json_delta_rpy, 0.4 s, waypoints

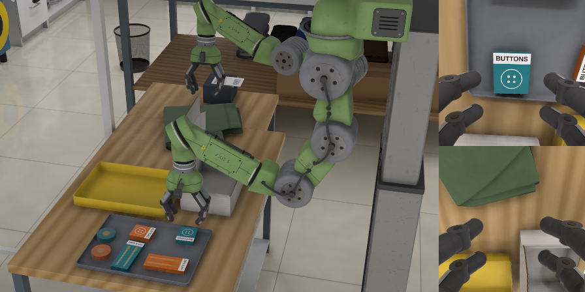R 502 -306 222, 1 14 -99, -100 0 -1, 53, tips 18 -34 147, 18 34 147, -18 34 147, -18 -34 147. L 429 184 82, 0 0 -100, 100 4 0, 58, tips 18 37 147, 18 -37 146, -18 -37 146, -18 37 146. Base. Camera -7 1570 1141, 21 -84 -50, -97 -24 -1

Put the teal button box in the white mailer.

{"right": {"position": {"x": 0.0, "y": -0.1, "z": 0.0}, "thumb": {"thumb_x": 0.0, "thumb_y": -0.2, "thumb_z": 0.0}, "index": {"index_x": 0.0, "index_y": 0.0, "index_z": 0.1}, "middle": {"middle_x": 0.0, "middle_y": -0.4, "middle_z": -0.1}, "ring": {"ring_x": 0.0, "ring_y": 0.0, "ring_z": 0.1}}, "left": {"position": {"x": -1.0, "y": 1.5, "z": -62.3}, "thumb": {"thumb_x": 0.0, "thumb_y": -0.6, "thumb_z": -0.1}, "index": {"index_x": 0.0, "index_y": -0.4, "index_z": 0.0}, "middle": {"middle_x": 0.0, "middle_y": -0.4, "middle_z": 0.0}, "ring": {"ring_x": 0.0, "ring_y": 0.4, "ring_z": 0.0}}, "base": {"forward": 0.1, "left": 0.1, "turn_left": 0.0}}
